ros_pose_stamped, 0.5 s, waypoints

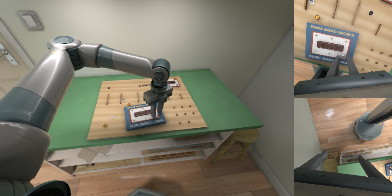R 347 -493 319, 0 0 -100, 0 100 0, 128. L 514 49 55, 0 0 -100, 71 -70 0, 28. Base. Head 12 44. Camera 134 16 543, 70 16 -70, 22 -98 0
right_pose: {position: {x: 0.3473, y: -0.4929, z: 0.3185}, orientation: {x: 0.000, y: -1.000, z: -0.001, w: 0.001}}
right_gripper: {position: 0.1280}
left_pose: {position: {x: 0.5141, y: 0.0494, z: 0.0545}, orientation: {x: -0.923, y: -0.385, z: 0.001, w: 0.000}}
left_gripper: {position: 0.0279}
base: {forward: 0.0000, left: 0.0000, turn_left: 0.000}
head: {pan: 0.217, tilt: 0.773}

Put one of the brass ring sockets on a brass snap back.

right_pose: {position: {x: 0.3471, y: -0.4929, z: 0.3185}, orientation: {x: 0.000, y: -1.000, z: 0.000, w: 0.001}}
left_pose: {position: {x: 0.7046, y: 0.1031, z: 0.0729}, orientation: {x: -0.984, y: -0.177, z: 0.003, w: 0.002}}
base: {forward: -0.0001, left: 0.0001, turn_left: 0.000}
